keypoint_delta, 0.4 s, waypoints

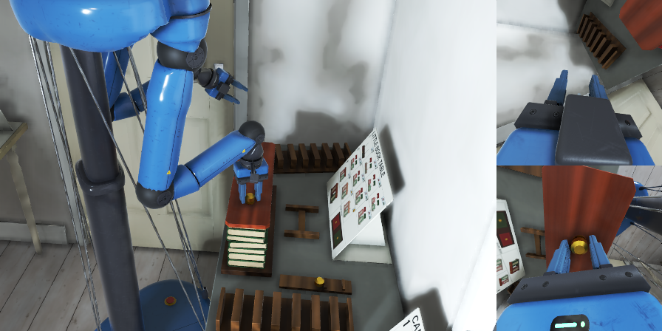R 22 976 1254, 0 100 0, -96 0 -28, 38. L -17 841 1673, 74 58 35, -52 81 -25, 43. Base. Camera 1209, 1 57 82, 100 -2 0

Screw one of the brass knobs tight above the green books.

R500499500471501535530501465 L500500500 B500500500
